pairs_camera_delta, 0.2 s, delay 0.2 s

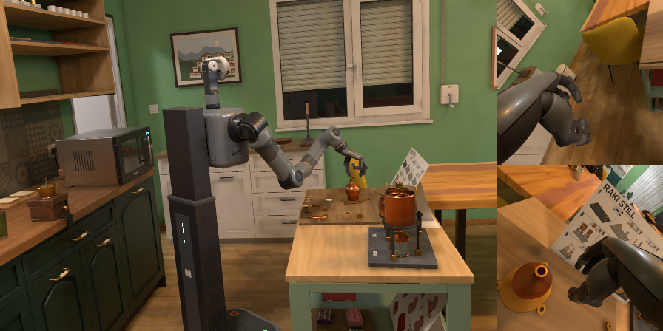R 514 39 2239, 8 98 19, 98 -4 -17, 37, tips 17 20 123, 26 73 125, 6 73 125, -13 40 67. L -9 -114 2649, 8 98 20, -81 18 -56, 17, tips 17 -23 108, 26 -69 109, 6 -44 75, -13 -40 67. Base. Camera 1464, -8 -98 -20

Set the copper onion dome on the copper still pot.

R: position x=+0 y=+2 z=+67 rotation rx=+0.4 ry=-1.6 rz=-0.4 grip=-1 thumb thumb_x=+0 thumb_y=+0 thumb_z=+0 index index_x=+0 index_y=+0 index_z=+0 middle middle_x=+0 middle_y=+0 middle_z=+0 ring ring_x=+0 ring_y=+0 ring_z=+0 | L: position x=+0 y=+0 z=+0 rotation rx=+0.0 ry=+0.1 rz=+0.0 thumb thumb_x=+0 thumb_y=+1 thumb_z=+0 index index_x=+0 index_y=+0 index_z=+0 middle middle_x=+0 middle_y=+0 middle_z=+0 ring ring_x=+0 ring_y=+0 ring_z=-1
